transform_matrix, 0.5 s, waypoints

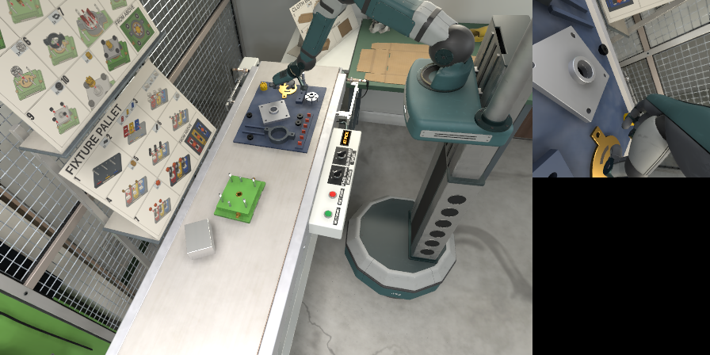R 629 -264 48, 3 -41 -91, 100 7 0, 18, tips 17 24 107, 17 70 107, 6 44 74. Base. Camera 295 967 1077, 23 -56 -79, -97 -22 -12
matrix: -0.067 0.997 0.034 0.629 0.909 0.075 -0.409 -0.264 -0.411 0.004 -0.912 0.048; gripper: 0.018; thumb: 0.017 0.024 0.107; index: 0.017 0.070 0.107; middle: 0.006 0.044 0.074
base: 0.000 0.000 0.000

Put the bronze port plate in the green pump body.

matrix: -0.095 0.994 0.052 0.627 0.893 0.108 -0.436 -0.260 -0.439 0.005 -0.898 0.045; thumb: 0.017 0.023 0.106
